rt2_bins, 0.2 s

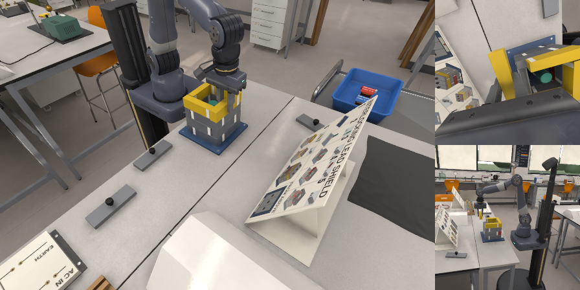R 469 -118 205, -1 -1 -100, -100 1 1, 25. Base. Camera 820 -595 644, -44 54 -72, 79 61 -3

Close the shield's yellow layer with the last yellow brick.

0 110 149 133 128 128 128 255 128 128 128
